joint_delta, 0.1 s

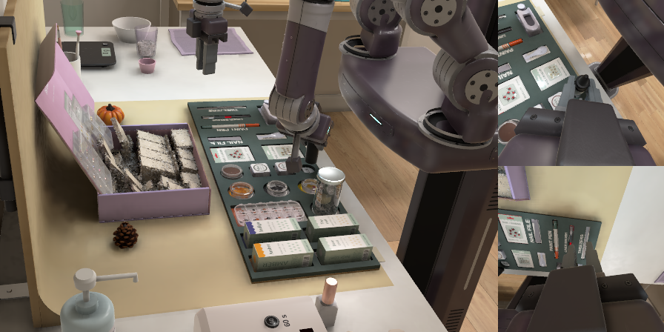R joints 13 12 34 96 0 38 -30, 417 -270 130, 0 0 -100, 30 -95 0, 20. L joints -11 41 7 128 -122 -49 4, 246 7 83, -48 -56 -68, -76 65 1, 24. Torso joints 632. Base. Camera 694 1006 674, -26 -81 -52, -96 25 9

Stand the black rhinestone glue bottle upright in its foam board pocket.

R500500500500500500500500 L497497499501500503504497 B500500500
